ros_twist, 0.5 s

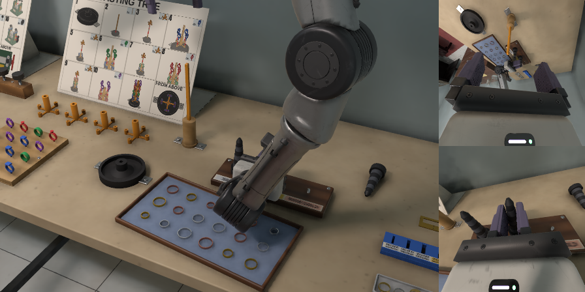R 117 -269 84, 99 -11 -4, -11 -99 -1, 19. L 280 13 320, -20 -18 -96, 67 -74 0, 94. Base. Camera -669 -430 670, 77 27 -57, 34 -94 0

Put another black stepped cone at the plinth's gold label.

right_twist: {linear: {x: -0.003, y: -0.010, z: 0.001}, angular: {x: 0.00, y: 0.00, z: 0.00}}
right_gripper: {position: 0.000}
left_twist: {linear: {x: 0.000, y: 0.000, z: 0.000}, angular: {x: 0.00, y: 0.00, z: 0.00}}
left_gripper: {position: 0.094}
cmd_vel: {linear: {x: 0.000, y: 0.000}, angular: {z: 0.000}}
